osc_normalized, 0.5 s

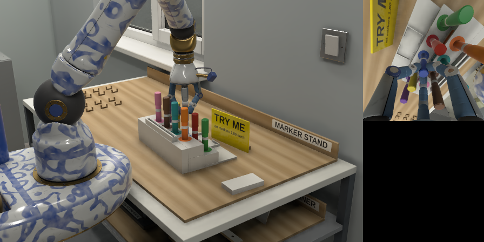R 470 97 134, 1 -2 -100, -100 8 -1, 14, tips 0 -14 145, 12 7 146, -14 8 145. Base. Camera -270 -960 612, 53 77 -37, 82 -57 -2

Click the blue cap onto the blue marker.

[-0.001, -0.001, 0.113, 0.000, 0.000, 0.000, 1.00, 0.000, -0.020, 0.016, 0.013, 0.009, 0.019, -0.017, 0.009, 0.023, 0.000, 0.000, 0.000]
